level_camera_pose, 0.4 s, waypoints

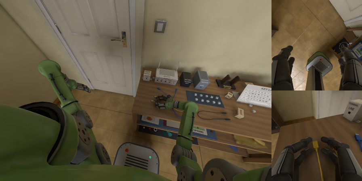R 181 680 393, -74 49 47, 53 0 85, 22, tips 18 -19 146, 18 19 147, -18 20 147, -18 -19 147. L -417 544 370, 2 100 7, 85 -5 52, 126, tips 18 74 147, 18 -74 147, -18 -74 147, -18 74 147. Base. Camera 707, 0 80 60, 100 0 0
R545670348426549547553500585022t500500500i500500500m500500500r500500500 L396636342502600507585495552126t500500500i500500500m500500500r500500500 B500500500

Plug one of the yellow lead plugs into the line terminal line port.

R545670348426549546553500585008t500507500i500492500m500493500r500506500
